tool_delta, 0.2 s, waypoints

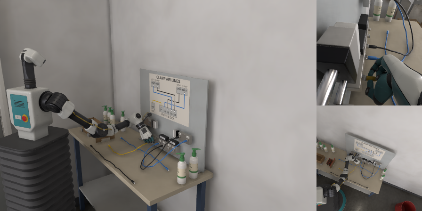R -41 749 1770, 39 87 31, 36 17 -92, 0, tips 13 36 106, 19 56 108, 6 45 63, -10 43 56, -22 42 51. Base. Camera 809, 0 26 97, 100 0 0

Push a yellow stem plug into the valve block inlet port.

R505499502500500500500t507520487i504481487m500499501r500500500l501500500 B500500500
